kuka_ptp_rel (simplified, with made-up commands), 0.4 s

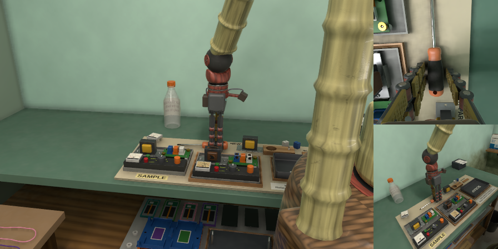R joints -8 42 31 73 0 34 -59, 670 91 913, -1 0 -100, 92 -39 -1, 38. Torso joints 391. Base. Camera -277 392 1375, 91 -19 -37, -21 -98 -1

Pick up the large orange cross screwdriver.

PTP_REL {A1 0.02, A2 0.07, A3 -0.06, A4 -0.08, A5 -0.10, A6 0.16, A7 0.06}
GRIP(0.0)
